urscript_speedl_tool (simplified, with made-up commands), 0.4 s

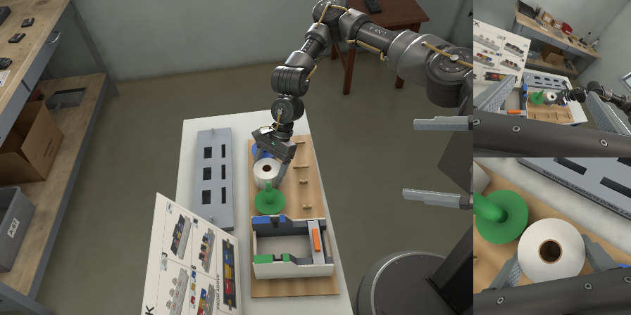R -15 844 655, -35 87 -36, -71 0 70, 82. L 227 450 354, -86 29 43, 34 -31 89, 110. Camera 1738, -10 75 65, 99 13 0

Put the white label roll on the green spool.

right: speedl(in_tool([0.024, 0.001, -0.040, 0.00, 0.00, 0.00]), a=5)
right: rq_move(72)
left: speedl(in_tool([0.000, 0.000, 0.000, 0.00, 0.00, 0.00]), a=5)
left: rq_move(0)
